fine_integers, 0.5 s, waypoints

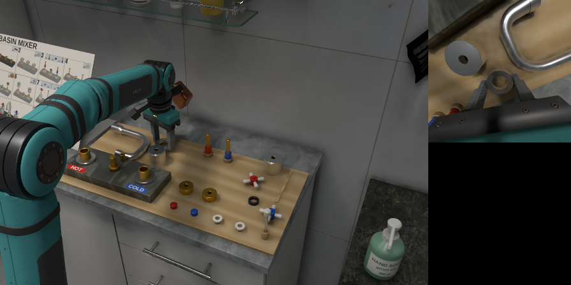R 708 -59 33, 0 0 -100, 48 88 0, 54. Base. Camera -285 -425 779, 80 17 -58, 20 -98 -1
70828,-5942,3274,7728,30436,25,5430,0,0,0

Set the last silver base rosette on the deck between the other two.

65962,-2917,10614,7724,30431,26,4431,-9,-23,1
